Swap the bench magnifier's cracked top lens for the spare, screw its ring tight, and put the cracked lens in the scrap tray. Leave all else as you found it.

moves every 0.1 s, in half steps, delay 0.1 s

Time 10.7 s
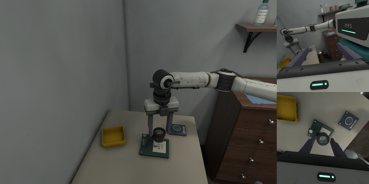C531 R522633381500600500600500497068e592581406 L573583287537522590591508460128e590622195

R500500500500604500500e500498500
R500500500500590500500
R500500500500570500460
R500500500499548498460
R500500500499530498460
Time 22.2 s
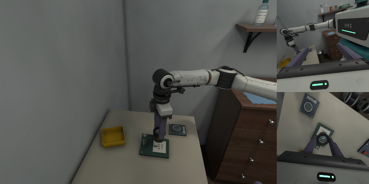C531 R522632382500600501518501402055e592577406 L573583287537522590591508460128e589622195

R502500499500526500500
R502500499498544501500
R500500500498570501500
R500502500499594498500e498496501
R500502500499606498500
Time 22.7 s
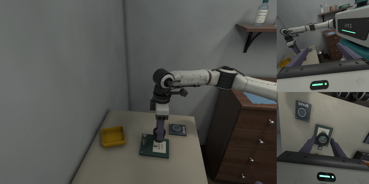C531 R522632382500600500474500403068e592577406 L573583287537522590591508460128e590622195

R500500500500608500500
R500500500500608500500
R500500500500606500500
R500500500500606500500
R500500500500608500500
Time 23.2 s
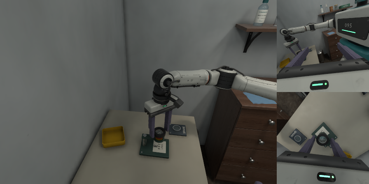C531 R522632382500600500404500471068e592578406 L573583287537522590591508460128e590622195

R500500500500608500500
R500500500500606500500
R500500500500606500500
R500500500500608500500
R500500500500608500500
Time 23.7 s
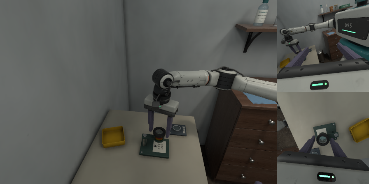C531 R522632382500600500425500566068e592578406 L573583287537522590591508460128e590622195

R500500500500608500500
R500500500500608500500
R500500500500606500500
R500500500500606500500e501496502
R500500500500608500500
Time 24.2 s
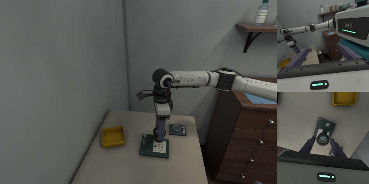C531 R522632382500600500517500599068e592579406 L573583287537522590591508460128e590622195

R500500500500608500500
R500500500500606500500
R500500500500606500500
R500500500500608500500
R500500500500608500500
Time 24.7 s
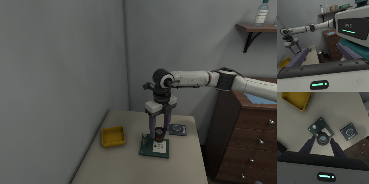C531 R522632381500600500593501537068e592580406 L573583287537522590591508460128e590622195

R500500500500606500500
R500500500500606500500
R500500500499604498500
R500500500499590498500
R500500500500570500460
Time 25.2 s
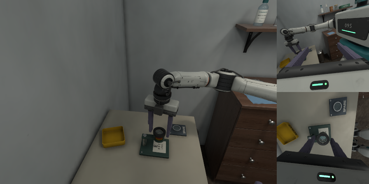C531 R522632382500600500582500443068e592581406 L573583287537522590591508460128e590622195

R500500500500548500460
R500500500500530500460
R500500500500510500460
R500500500500494500490
R500500500500476500490
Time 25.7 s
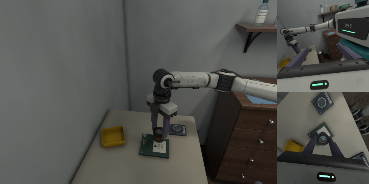C531 R522632382500600500560500420055e592581406 L573583287537522590591508460128e590622195

R500500500500456500490
R500500500500428500500
R500500500500406500500
R500500500500398500500
R500500500500396500500
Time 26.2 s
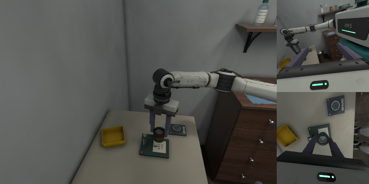C531 R522632382500600500595500470055e592580406 L573583287537522590591508460128e590622195

R500500500500394500500
R500500500500394500500
R498500501500394500500
R498500501500394500500
R497500499501394502500
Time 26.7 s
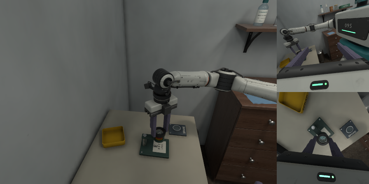C531 R522632382500600500577500564055e592579406 L573583287537522590591508460128e590622195

R497500499501394502500
R497500499500394500500
R497500499500394500500
R497500499500394500500
R497500499498394501500
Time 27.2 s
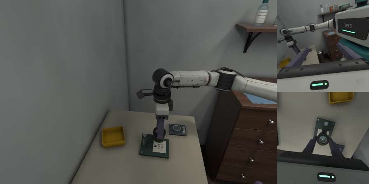C531 R523632382500600500497500600055e592579406 L573583287537522590591508460128e590622195

R497500499498394501500
R497500499500394500500
R498500496500394500500
R498500496498394501500
R498500496498394501500
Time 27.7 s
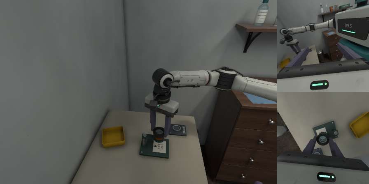C531 R522632382500600500414500552055e592578406 L573583287537522590591508460128e590622195

R498500496500394500500
R498500496500394500500
R498500496498396501500
R499500498500408500500
R501500497500426500500
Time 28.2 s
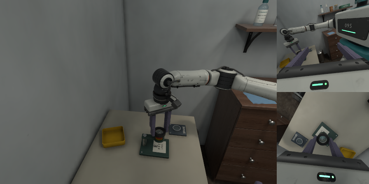C531 R522632382500600500414500448055e592578406 L573583287537522590591508460128e590622195

R501498497499450498500
R499496498499470498500
R499496498500486500500
hold
hold
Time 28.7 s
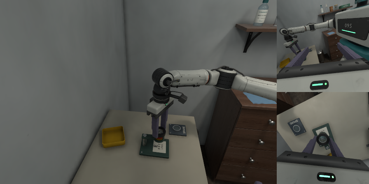C531 R522631382500600501437501422055e592577406 L573583287537522590591508460128e590622195

hold
R502490499
R503480496
R514470487500506500500
R527468473501516502500
R549484458499524503500e522492523
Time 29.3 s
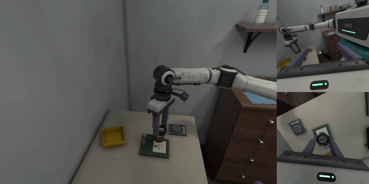C531 R523627380500600500435500424055e592576406 L573583287537522590591508460128e590622195

R568506447498530501500
R571534450497534499500
R568558456498534496500
R557578466498534496500
R546588475499534498500
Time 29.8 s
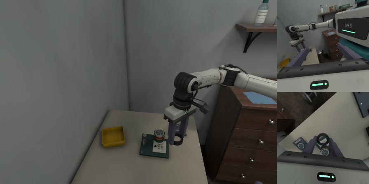C531 R540632368498600501417499445055e599578413 L573583287537522590591508460128e590622195

R533584486497532499500
R522574494497526499500
R510556497499516498500
R504538498
R500524500
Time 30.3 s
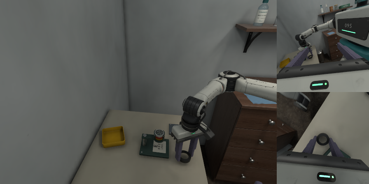C531 R548653364500600500405500468055e603587415 L573583287537522590591508460128e590622195

R500516500
R498508501
hold
R500502500
hold
R500502500498500501516
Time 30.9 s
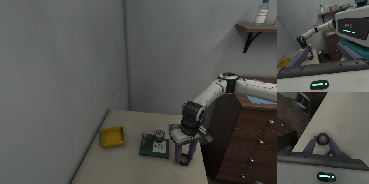C531 R548656364500600500405500468055e603588415 L573583287537522590591508460128e590622195

hold
R500502500500500500500
hold
hold
hold
R500490500
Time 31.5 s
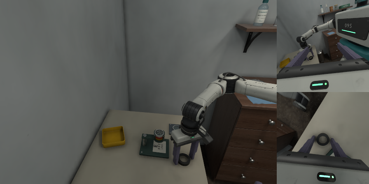C531 R548657364500600500405500468071e604588415 L573583287537522590591508460128e590622195

R500482500498502501500
R499478498495510504500
R497478499493520508486
R496478497487532511500
R496478495483542515500
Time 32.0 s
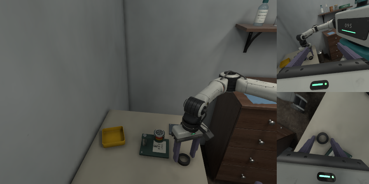C531 R548651364495600496402494479071e607587418 L573583287537522590591508460128e590622195

R494474496482546518500
R490470498482548518500
R488470499480548519500
R487470502480548519500
R487466504479548517500
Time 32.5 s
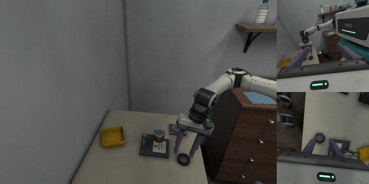C531 R545645363476596486404480521057e617586423 L573583287537522590591508460128e590622195

R484466508479548517500
R483466511480548519500
R479466512480548519500
R478466513480548519500
R475466517480548519500
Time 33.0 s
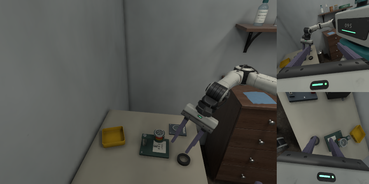C531 R540634366451586485432474569057e628584428 L573583287537522590591508460128e590622195

R472464520480548519500e513490505
R469466524480548519500
R465466528480548519500
R462470532477548518500
R458474536477546518500
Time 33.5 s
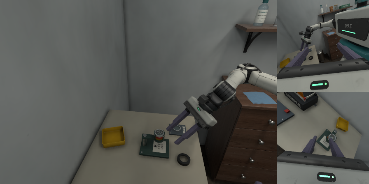C531 R532625372432574496474481595057e630583428 L573583287537522590591508460128e589622195

R454478538480546519500
R459486534481540516500
R468496529484532512500
R478502519490522507500
R489504510494512505500
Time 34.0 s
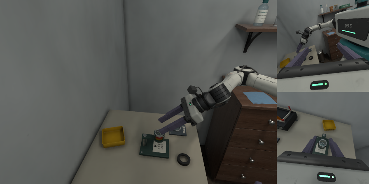C531 R521621381424564510512498599057e625586427 L573583287537522590591508460128e589622195

hold
R500502500500502500500
hold
hold
hold
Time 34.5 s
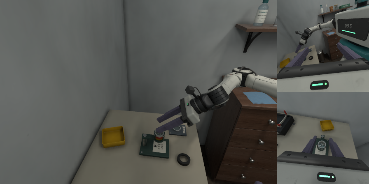C531 R520622382424564512516500599057e625586426 L573583287537522590591508460128e589622195

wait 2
R502510499
R503522501
R503532501500498500500
R502534499
R500530500
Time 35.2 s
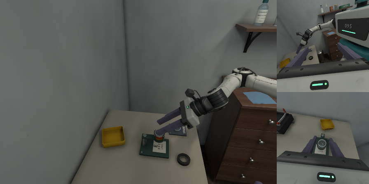C531 R521627382424564512515500599057e626588427 L573583287537522590591508460128e589622195

R500522500
R500512500
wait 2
R500500500500500500460
R500500500500500500460
R500500500500500500460
